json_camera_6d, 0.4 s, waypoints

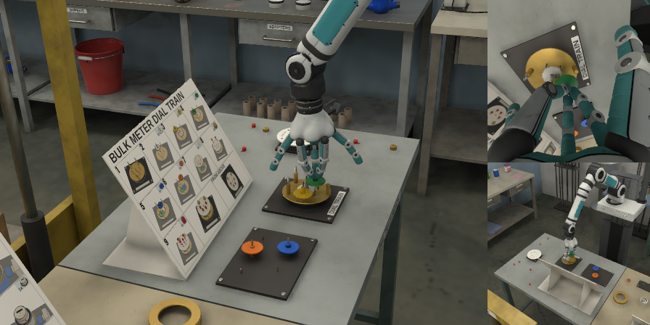R 166 19 1555, 13 91 40, -10 42 -90, 0, tips 0 -7 146, 98 -32 140, 5 5 149, -7 7 147, -99 -32 140. Base. Camera 852, -4 -88 -47
{"arm": {"position": [0.166, 0.019, 1.555], "rotation": [0.986, -0.078, -0.144, -0.099, 0.417, -0.904], "gripper": 0.000, "thumb": [0.000, -0.007, 0.146], "index": [0.098, -0.032, 0.140], "middle": [0.005, 0.005, 0.149], "ring": [-0.007, 0.007, 0.147], "little": [-0.099, -0.032, 0.140]}, "base": [0.000, 0.000, 0.000]}

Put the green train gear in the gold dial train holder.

{"arm": {"position": [0.166, 0.028, 1.560], "rotation": [0.987, -0.077, -0.144, -0.099, 0.417, -0.903], "gripper": 0.000, "thumb": [0.000, -0.002, 0.144], "index": [0.099, -0.032, 0.140], "middle": [0.002, 0.002, 0.147], "ring": [-0.004, 0.002, 0.144], "little": [-0.099, -0.032, 0.140]}, "base": [0.000, 0.000, 0.000]}
